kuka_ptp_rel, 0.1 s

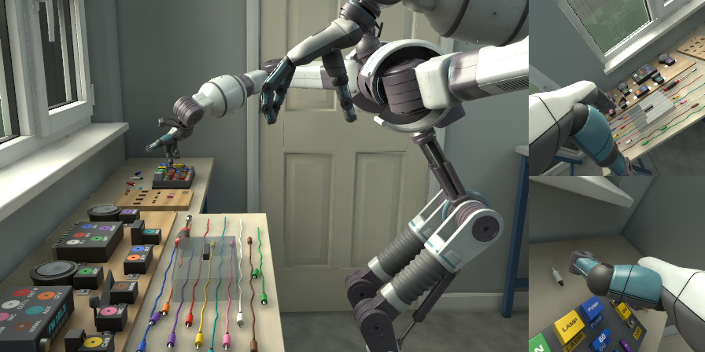R joints 120 53 -104 99 52 -89 115, 793 -376 45, 2 0 -100, 46 -89 1, 0, tips 116 60 78, 26 80 137, 9 54 93. L joints 102 131 -53 128 112 -63 3, 362 582 369, 0 0 -100, -100 0 0, 119, tips 22 14 152, 30 -130 154, 6 -130 154. Torso joints 388. Base. Camera 444 1503 487, 0 -97 -25, -100 0 0

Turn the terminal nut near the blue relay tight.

R: PTP_REL {A1 -0.18, A2 -1.43, A3 0.54, A4 -2.12, A5 2.22, A6 -2.85, A7 4.38}
R: GRIP(0.1)
L: PTP_REL {A1 0.07, A2 0.07, A3 0.17, A4 -0.01, A5 0.13, A6 -0.11, A7 -0.02}
SET_torso({t1 -1.1})
